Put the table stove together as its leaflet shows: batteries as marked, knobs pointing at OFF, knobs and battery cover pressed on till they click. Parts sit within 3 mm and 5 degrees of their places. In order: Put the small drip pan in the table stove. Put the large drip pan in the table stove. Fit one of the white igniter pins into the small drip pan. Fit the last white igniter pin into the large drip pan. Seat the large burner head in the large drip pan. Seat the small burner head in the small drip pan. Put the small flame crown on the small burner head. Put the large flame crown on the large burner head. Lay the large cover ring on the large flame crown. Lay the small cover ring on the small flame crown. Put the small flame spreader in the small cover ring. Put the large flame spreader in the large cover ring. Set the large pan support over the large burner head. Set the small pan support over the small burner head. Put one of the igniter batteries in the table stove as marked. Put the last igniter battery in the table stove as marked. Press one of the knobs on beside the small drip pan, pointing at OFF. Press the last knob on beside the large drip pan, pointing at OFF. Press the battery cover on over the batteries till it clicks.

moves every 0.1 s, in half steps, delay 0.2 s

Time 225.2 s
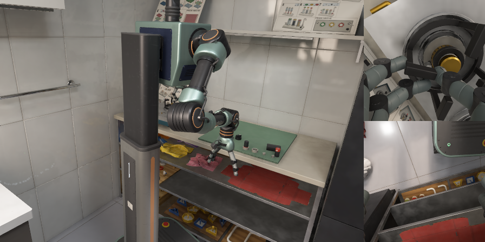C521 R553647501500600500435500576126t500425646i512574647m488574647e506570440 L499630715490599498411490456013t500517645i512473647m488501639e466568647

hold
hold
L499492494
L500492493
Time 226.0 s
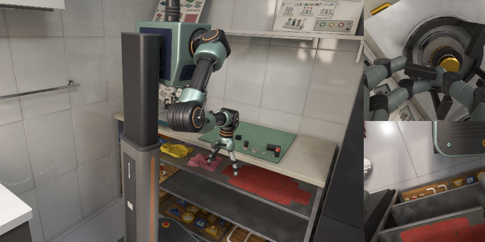C521 R553647501500600500435500576126t500425646i512574647m488574647e506570440 L499630715490599498411490456013t500517645i512473647m488501639e465569647

L501496496499502504500
hold
L502496497499502504500
L501498496499502504500
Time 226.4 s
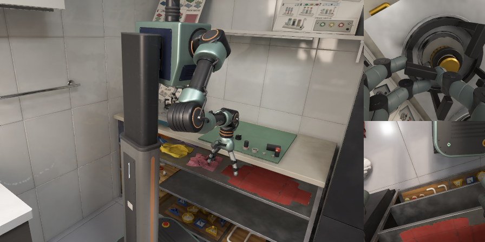C521 R553647501500600500435500576126t500425646i512574647m488574647e506570440 L499630714488599498411489457013t500517645i512473647m488501639e466569647

L501498496499502504500
L500500497500502503500
L500502497
L500504497
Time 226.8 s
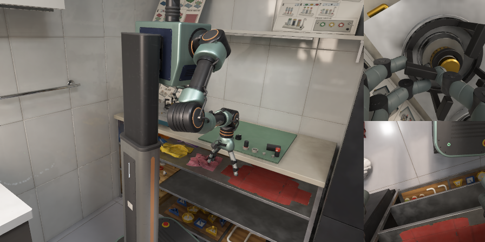C521 R553647501500600500435500576126t500425646i512574647m488574647e506570440 L500631714486599497410486458013t500517645i512473647m488501639e468568647

L498506496
L500506497
L500506497
L501504498
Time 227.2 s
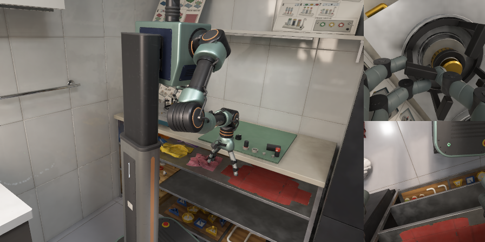C521 R553647501500600500435500576126t500425646i512574647m488574647e506570440 L500633714486599498410487458013t500517645i512473647m488501639e468568646

L500504497
L500502497
hold
hold
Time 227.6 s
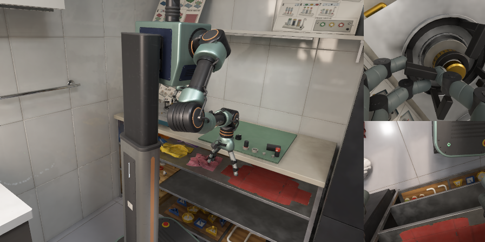C521 R553647501500600500435500576126t500425646i512574647m488574647e506570440 L500635714486599498410487458013t500517645i512473647m488501639e469568646

hold
Lt500482493i500526491
L500492497t500494498i500509498
L500482497t500501500i500499500m500499500
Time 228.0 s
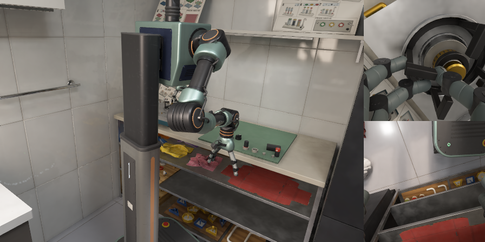C521 R553647501500600500435500576126t500425646i512574647m488574647e506570440 L500635714486599498410487458013t500517645i512473647m488501639e469568647

L500468497t500502499i500498500m500498500
L504452488t500503500i500497500m500496501
L509446474501500498500t500504500i500497500m500495501
L522460447501498496500t500512500i500490499m500477505
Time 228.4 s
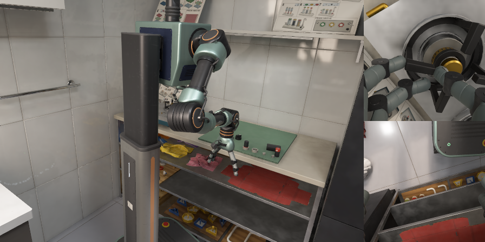C521 R553647501500600500435500576126t500425646i512574647m488574647e506570440 L500631714486599498410487458018t500520645i512471647m488500639e468568647

L533482422499498494500t500519500i500484499m500470506
L543498405500498493500i500488500m500470506
L548506399500498493500i500495500m500480503
L549520397500496493500i500503500m500489501
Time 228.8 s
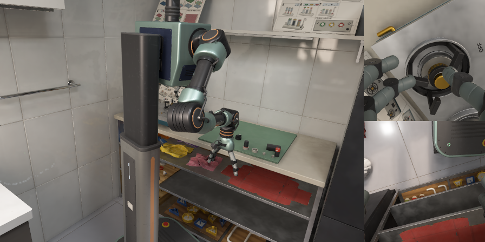C521 R553647501500600500435500576126t500425646i512574647m488574647e506570440 L505625703489599499410490458048t500534646i512460647m488477645e464574642

L546534402500496493500
L544550408500498493500m500497500
L540558413500498493500i500502500
L538560419500498493500
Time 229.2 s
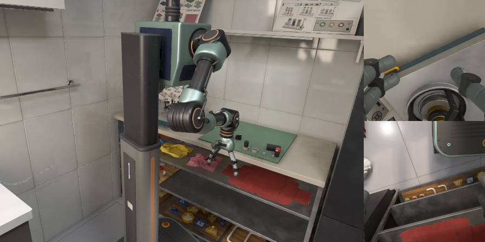C521 R553647501500600500435500576126t500425646i512574647m488574647e506570440 L514629685494600500411494456062t500540646i512459647m488463647e462584630

L535556426
L526542445501500496500
L517528460
L507512480
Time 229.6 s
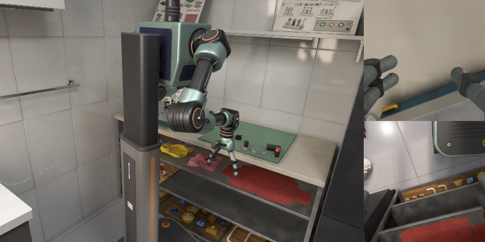C521 R553647501500600500435500576126t500425646i512574647m488574647e506570440 L522641668498600500411498455062t500540646i512461647m488461647e465591615

hold
L498500499
hold
hold
